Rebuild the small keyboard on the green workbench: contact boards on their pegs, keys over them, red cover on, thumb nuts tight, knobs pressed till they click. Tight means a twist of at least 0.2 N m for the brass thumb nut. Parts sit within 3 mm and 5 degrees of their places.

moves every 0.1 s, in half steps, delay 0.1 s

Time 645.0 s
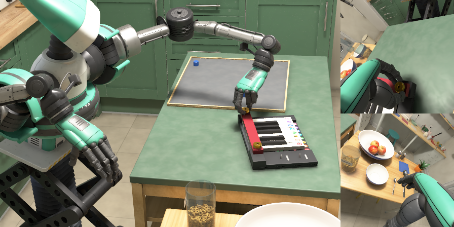C527 R447673526500600500589500455096t515488623i521606624m504606625r487607622l472604602e342643534 L551711667500600501570499571022t515471624i524434625m506433626r490457556l478458550e501655720

L498494502498386500500i500496500
L498494500498386500500t500502500m500498500
L498496498498394500500t500502500i500499500r500502504l500502504
L498498498498402500500i500501500m500501500r500501503l500501503
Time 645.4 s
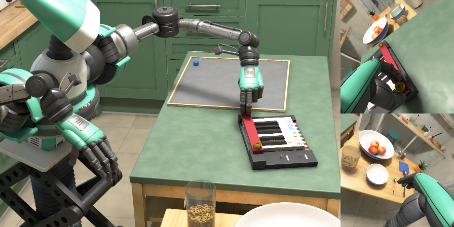C527 R446673526500600500589500455096t515488623i521606624m504606625r487607622l472604602e342643534 L551711668500600501497499600029t515474624i524430625m506430626r490457556l478458550e488657738

L498498498498410498500r500502507l501502506
L500496498498416498500r500501504l500501502
L500498498498420498500l501502504
L500500498498422500500r500500502l501501503
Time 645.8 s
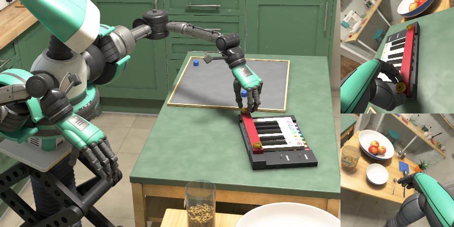C527 R446673526500600500589500455096t515488623i521606624m504606625r487607622l472604602e342643534 L551711667500600500437500577029t515475624i524431625m506431626r490460562l478460556e479662747

L498500500500420500500i500499500r500500502
L500500498500414500500r500500502
Re500500500 L500500498500408500500r500500502l500500501e535468471
L500500498500400500500r500500502
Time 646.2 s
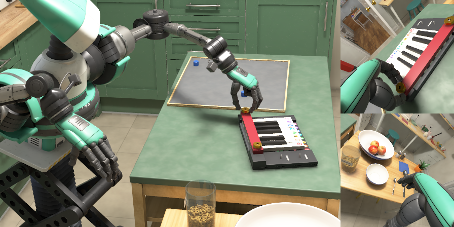C527 R447673526500600500589500455096t515488623i521606624m504606625r487607622l472604602e342643534 L551711667500600499404500528030t515475624i524431625m506431626r490460564l479461558e479662746

L502496498502392500500
L502502498502386502500t500497500i500502500m500504499e572448414
L502502498502382502500t500495500i500504500m500506499
L500502500502388502500m500506500e559464403
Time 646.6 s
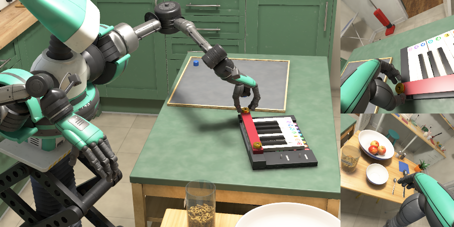C527 R447673526500600500589500455096t515488623i521606624m504606625r487607622l472604602e342643534 L551711667500600499413500451027t515474624i524431625m506432625r490460566l479461559e491653734

L498502500502428502500t500495500i500504500m500505500
L498504500502472502500t500499500i500504500m500499500
Lt500501500i500504500m500500499
Lt501493498i499501499m499506498
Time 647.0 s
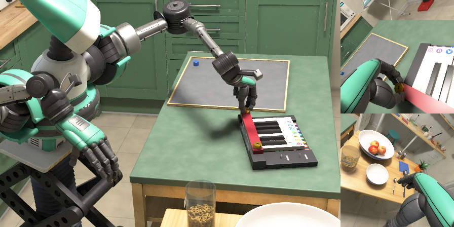C527 R447673526500600500589500455096t515488623i521606624m504606625r487607622l472604602e342644534 L551711667500600499442500419021t515471625i524436625m507434626r490460566l479461559e499648722

Lt502480494i499506498m499512496r500500497l500499498
Lt503476492i498509497m499514495l501500497
L500498500500504500500r500500497l501499497
L500498500500524500500t502477492i499510497m500515495r500500497l501499497
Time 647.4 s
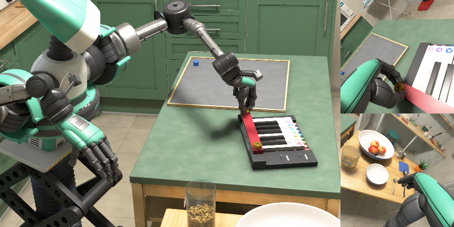C527 R447673526500600500589500455096t515488623i521606624m504606625r487607622l472604602e342644534 L551712667500600500441500419017t515468624i523438625m506435625r490460563l479461557e499648721

L498498502500548500500t501478492i499509497r500500497
L498498502500574498500t500480493i499508497m500513495l500500498e462516563
L498500502500590498500t499481493i499507498m499511495r500500497l500500498
L498500502500598500500t499480493l500500498
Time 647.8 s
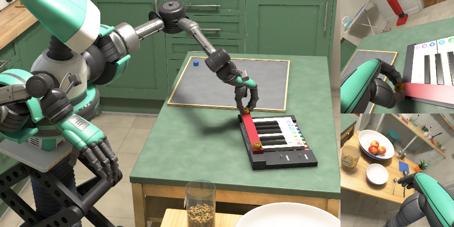C527 R447673526500600500589500455096t515488623i521606624m504606625r487607622l472604602e342643534 L551712667500600500414500449016t517469624i524438624m507436626r490460560l479460554e494650729

L500500502500600500500m499512495r500499497l500499498
L500500504500596500500t499478492i498508497l500499498
L500500504500592498500t498479492
L500500504498586500500t498480493r500499499l500499499
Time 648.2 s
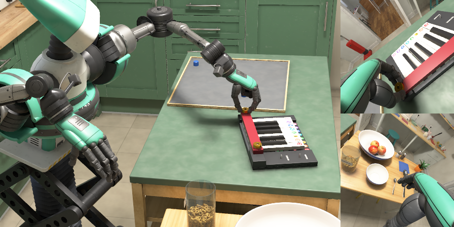C527 R446673526500600500589500455096t515488623i521606624m504606625r487607622l472604602e342643534 L551712667499600501402499518016t517468624i524438625m506436626r490459557l478459552e483659743

L502498504498582500500
L502498504498576500500
L502500504498574500500t498479492r499499499
L502500504500574500500
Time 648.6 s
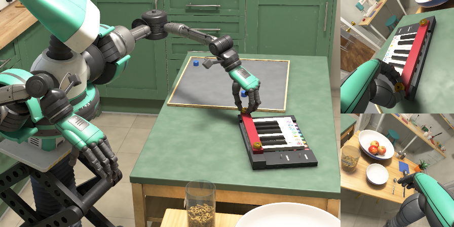C527 R447673526500600500589500455096t515488623i521606624m504606625r487607622l472604602e342643534 L550712667500600501428499570016t517468624i523438624m506436626r490458557l478458551e478663747

L504500504500574500500
L504500504500578500500t497480492m500513494r500499499
L504500502500582502500
L504500502500590502500e553474453
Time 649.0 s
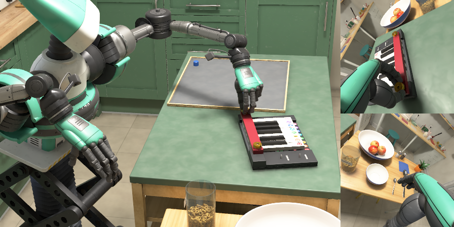C527 R446673526500600500589500455096t515488623i521606624m504606625r487607622l472604602e342643534 L550712667501600501476499597016t517468624i523437625m506436626r490457556l478458551e482661744

L504500502500596502500t496478492i499510497m499515494
L504500502500598500500t497476491
L504500500500600500500i499511497m499516493e562484417
L504500500500602502500
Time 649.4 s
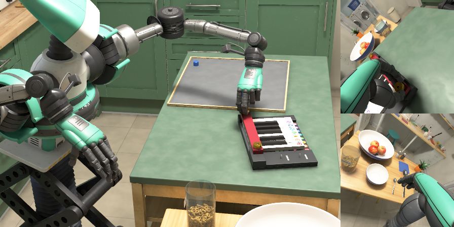C527 R446673526500600500589500455096t515488623i521606624m504606625r487607622l472604602e342643534 L551712668501600500544500590016t516468624i524438624m506435626r490457556l478458551e493657733

L504500498502594502500t498482494i499507498m500513495e548490410
L502500498502558502500t499494498i499502499m500504498
L500500498502518500500t500501500i500499500m500499500
L500500500500484500500t500501500i500498500
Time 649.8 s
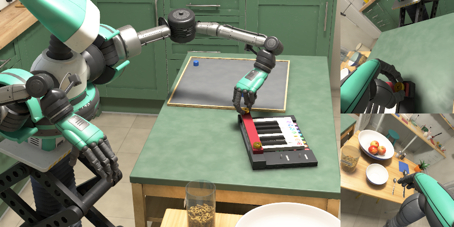C527 R447673526500600500589500455096t515488623i521606624m504606625r487607622l472604602e342643534 L551712668500600500583500555018t516469624i524437625m506434626r490457556l478458551e502655717

L500498500500458500500t500501500i500498500m500498500
L500498500500424500500t500502500i500497500m500498500
L500496500500396500500t500504500i500496500m500496500e446504589
L498494502498386500500i499497500m500497500
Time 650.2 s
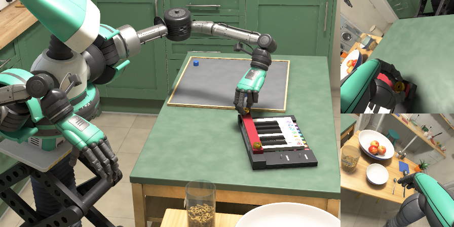C527 R447673526500600500589500455096t515488623i521606624m504606625r487607622l472604602e342643534 L551712667500600501555499583023t516471624i525434625m506432626r490457556l478458551e498656725

L496494502498386500500
L498496500498394500500t500502500r500501502l500501501
L498498498498402500500m500501500r500502506l501502505
L498498498498412500500r500502506
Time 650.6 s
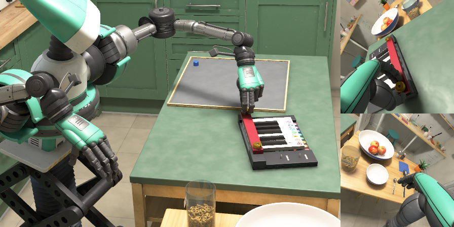C527 R446673526500600500589500455096t515488623i521606624m504606625r487607622l472604602e342644534 L551711668500600501479499598029t516474624i524432625m506430626r490458557l478459551e485659742

L500498498498418498500r500501504
L500498498498420498500r500500502l500500502
L498500498500420500500r500500502l500500502
L500500498500418500500i500499500
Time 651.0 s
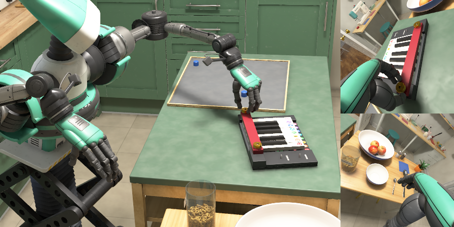C527 R447673526500600500589500455096t515488623i521606624m504606625r487607622l472604602e342644534 L551711667500600500427500568029t515475624i524432625m506431626r490459562l478460556e478663747

L500500498500414500500r500500502l500500502e521484486
L500500498500408500500r500500502
Re502498500 L500500498500400500500r500500502l500500502e550458456
L500502498500392500500
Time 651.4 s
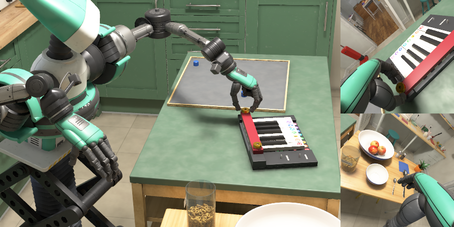C527 R446673526500600500589500455096t515488623i521606624m504606625r487607622l472604602e342643534 L551711667500600499400500510029t515475624i524431625m506431626r490459565l478460558e481661745

L504498498502386500500t500498500i500501500m500504499r500501501
L502500498502382502500t500496500i500503500m500506499e571454402
L500502500502388502500
L498502500504428502500t499496500i500503500m500505500
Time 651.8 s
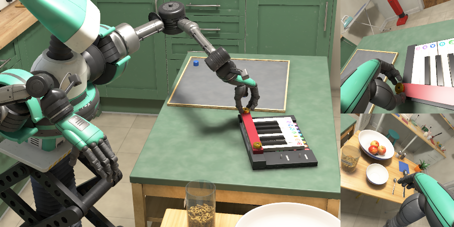C527 R447673526500600500589500455096t515488623i521606624m504606625r487607622l472604602e342643534 L551711667501600499426500433024t516473624i524432625m506434625r490460566l478460560e494652730

L498504500502472502500t500501500i500503500m500499500
Li500503500
Lt500502500i500503500
L500500500502500502500t500499500i500499500m500501500
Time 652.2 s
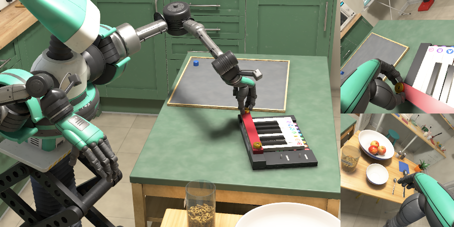C527 R447673526500600500589500455096t515488623i521606624m504606625r487607622l472604602e342643534 L551711667501600499442500419023t515473624i524435625m506434625r490460566l478460560e499650722

Lt501487497i499504499m500507498r500500499l501500499
Lt502476493i498509497m500512496r500500497l501500497
L498500500500504500500i499510497
L498500500500524500500t502482494i499508497m500509496r500500497
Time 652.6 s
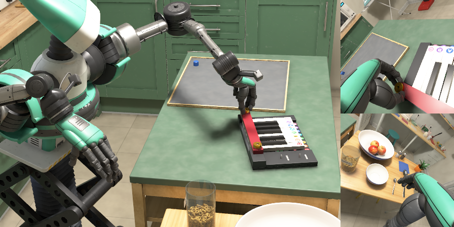C527 R447673526500600500589500455096t515488623i521606624m504606625r487607622l472604602e342643534 L551712667500600500441500419018t515469624i523436625m506436625r490460564l479460557e499650722

L500498500500550500500t502480493i499510497m500511496r500500497l501500498e476504540
L500498502500574500500t502479492m500511495l501499498
L500498502500590498500r500500497l501499498
L500498502500598498500t501478492r500500497l500500498
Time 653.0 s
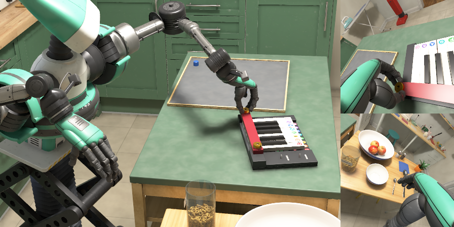C527 R446673526500600500589500455096t515488623i521606624m504606625r487607622l472604602e342643534 L551712667499600500414500449017t517469624i524437625m506436625r490460561l479460555e495651729

L500498502500600500500t501475490i498511496m499512495l500500498
L500498502500596500500t501472488i498513495m499514494r500499497l500500498
L500500502498592500500t501471487i497514495l500499498
L502498502498586500500
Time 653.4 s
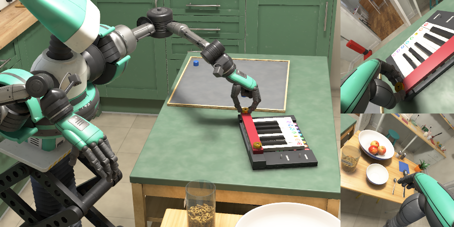C527 R447673526500600500589500455096t515488623i521606624m504606625r487607622l472604602e342643534 L550712667499600501402499518016t517468623i524437624m505437625r490460558l479460553e483660743

L502498502498580500500t500472488r500499499l500499499
L502498502498576500500
L502498502498574500500
L502498502498574500500t499474489i498513495r499498499
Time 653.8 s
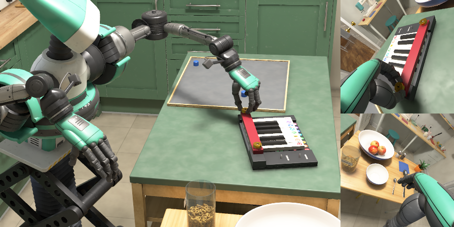C527 R447673526500600500589500455096t515488623i521606624m504606625r487607622l472604602e342643534 L550712667500600501428499570016t517468623i523437625m505437625r490459557l478459551e478663747

L502498502500574500500
Re500500500 L502500502500578500500t498475490i499512496m501513495e530476475
L502500500500582502500
L502500502500588502500
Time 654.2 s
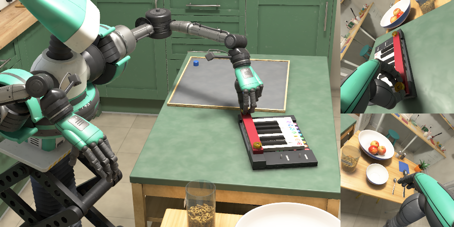C527 R446673526500600500589500455096t515488623i521606624m504606625r487607622l472604602e342643534 L551712667501600500477500597016t517468623i524437625m506436625r490457556l478458551e482661744

L502500500500596502500t498476490
L502500500500600502500t498478491i497511496m499513494
L502500500502600502500t498478492e562484415
L502500498502600502500t499479492
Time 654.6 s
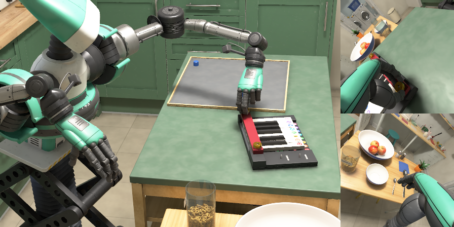C527 R447673526500600500589500455096t515488623i521606624m504606625r487607622l472604602e342643534 L551712668501600500544500590016t516468623i524437625m506436625r490457556l478458551e493656732

L500500498502594502500t499484495i498508498m500510496e548492412
L500500498500560502500t500494498i500503499m501503499
L500500498502518500500t500500499i501499500m500499500
L500498500502484500500t500501500i501499500m500498500
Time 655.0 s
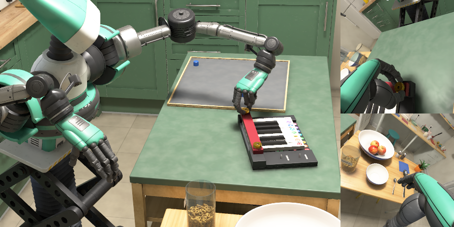C527 R447673526500600500589500455096t515488623i521606624m504606625r487607622l472604602e342643534 L551712668501600499583500555019t516469623i524436625m506435625r490457556l478458551e502655717

L498498500502458502500t499501500i500498500m500498500
L498498500500424500500t500501500i500498500m500498500e466500565
L498496502500396500500t500502500i499496500m500497500
L498494502498386500500i500497500
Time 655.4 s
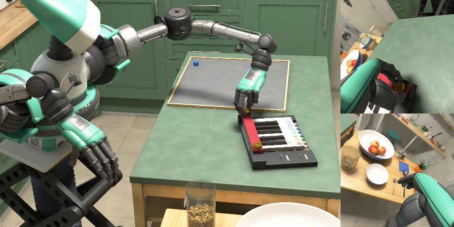C527 R447673526500600500589500455096t515488623i521606624m504606625r487607622l472604602e342643534 L551712667500600501555499583023t515471624i525434625m506433625r490457556l478458551e499655724

L496496502498386500500t500503500r500501501l500501501
L498496498498394500500t500503500r500501502l500502504
L498496498496402500500i499500500m501500500r500502506l500501503
L498498498498410498500r500501504l501502503
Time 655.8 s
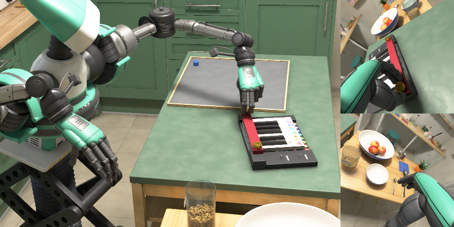C527 R446673526500600500589500455096t515488623i521606624m504606625r487607622l472604602e342643534 L551711667499600501479499598028t515474624i525431625m505431625r490458558l478460553e485659741

L498498498498416498500t500501501i499500501r500502504l501501504
L500498498498420500500r500502503l501501504
L500498498500422500500r500501503
L500500498500418500500
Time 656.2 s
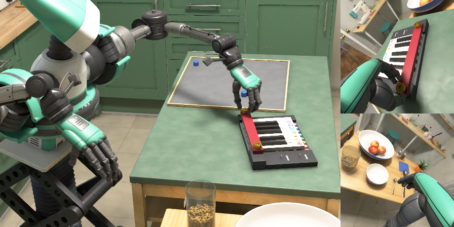C527 R446673526500600500589500455096t515488623i521606624m504606625r487607622l472604602e342643534 L551711667500600500426500568030t515476624i524431626m506431625r490461563l479461558e478663747

L500500498500414500500r500500502l500500501
Re500500500 L500500498500408500500r500499502e535470473
L500500498500400500500
L502498498502392500500
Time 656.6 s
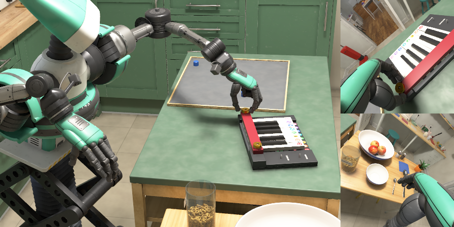C527 R447673526500600500589500455096t515488623i521606624m504606625r487607622l472604602e342643534 L551711667500600499400500510030t515476625i524431626m506431625r490460565l478461559e481661745

L500502498502386502500t500497500i500504500m500502500e570446416
L502502498502382502500t500494500i500506500m500505500
L502502500502388502500i500506500
L498502500502428502500t500495500i500505500m500505500
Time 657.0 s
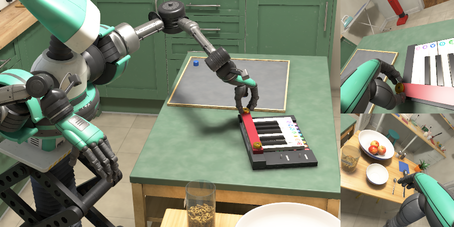C527 R447673526500600500589500455096t515488623i521606624m504606625r487607622l472604602e342643534 L551711667500600499426499433023t515472625i524435626m506434625r490460566l478461559e494651729

L498504500502472502500t500494498i500503499m500502499
L498504502502494502500t501483494i499509496m499508496r500500498l501499498
Lt503473489i498514495m499513494r500500497e500494496
Lt503472489i498514495m499514494l501499497
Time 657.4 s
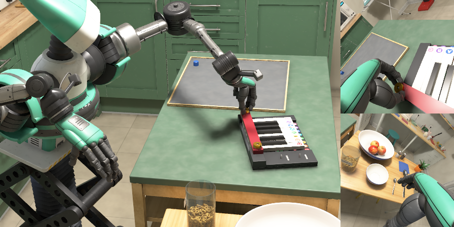C527 R447673526500600500589500455096t515488623i521606624m504606625r487607622l472604602e342643534 L551712667500600499442500419017t516469624i524438625m506435625r490460565l479461558e499649721

Lt502471488i497515495m499514494r500500497
L498500502500504500500t502475490i497513495m500513495r500500497l501500498
L498500502502524500500t501479492i497511496m500511496l500500498
L496500504502550500500t502477491i498512496m500512496r500500497l500500498
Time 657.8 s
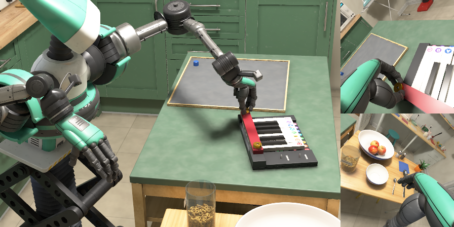C527 R447673526500600500589500455096t515488623i521606624m504606625r487607622l472604602e342643534 L551712666500600500439500420015t516468624i524439625m506435624r490460561l479460556e499649721

L498500504500574500500t501476490i498513495m500512495l500500498
L497500506500592502500t501477491i498512495r500499497l500499498e447524578
L497500506500600500500t500479492i498511496m500510496l500499498
L497500506500600498500r500499498l500499498
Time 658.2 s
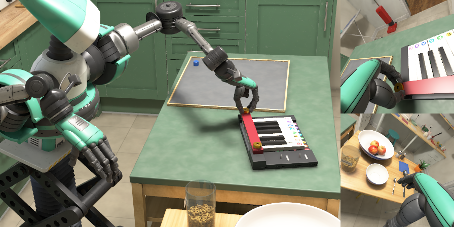C527 R446673526500600500589500455096t515488623i521606624m504606625r487607622l472604602e342643534 L551712666499600500406499465016t517468624i524439625m506436624r490460558l478460553e492652733

L499500506500598498500t499479492r500499498
L499500506500594500500l500499499
L501500506500586500500
L501500506500580498500r499498499
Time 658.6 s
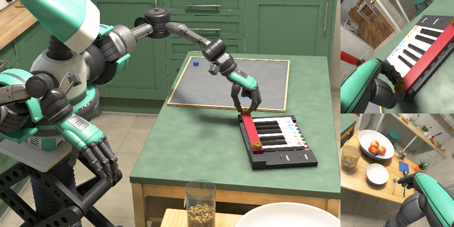C527 R446673526500600500589500455096t515488623i521606624m504606625r487607622l472604602e342643534 L550712666499600500406499534016t517468624i524438625m506436625r490458556l478458551e481661745

L501500506500578498500
L503500506498576500500
L503500506498574500500
L503500506500574498500
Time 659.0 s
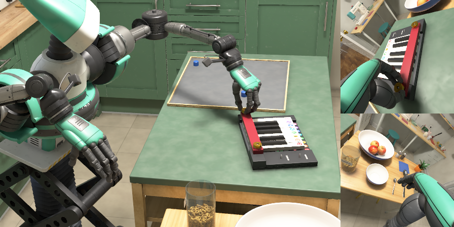C527 R446673526500600500589500455096t515488623i521606624m504606625r487607622l472604602e342643534 L550712667499600500438499579016t517468624i524438625m506436625r490457556l478458551e478663747

L506500505500578498500e532480477
L506500505500584500500
L506500505500590500500e553470453
L506502503500596500500
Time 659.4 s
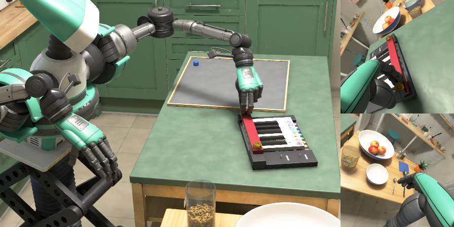C527 R446673526500600500589500455096t515488623i521606624m504606625r487607622l472604602e341643534 L550712667500600501492499600016t516468624i524438625m506435625r490457556l478458551e484659742

L506500503500600500500
L506502501500600500500e562480415
L506502501500602500500
L504500498500594500500t498484494i498509497m500508496
